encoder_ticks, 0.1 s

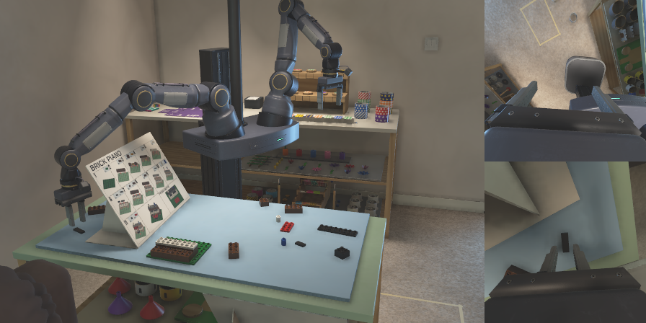R joints 86 61 -10 42 10 58 -105, 68 -799 53, 1 0 -100, 20 -98 0, 31. L joints 25 -9 20 132 -20 56 7, 271 263 317, 0 0 -100, 0 -100 0, 110. Torso joints 581. Base. Camera 1549 -1301 719, -73 61 -31, 65 76 -3
3026,2744,1934,2521,2167,2705,857,31,2332,1948,2280,3550,1816,2689,2124,110,581,0,0,2048

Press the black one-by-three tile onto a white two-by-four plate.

3023,2743,1934,2522,2166,2706,860,31,2332,1948,2280,3550,1816,2689,2124,110,581,0,0,2048
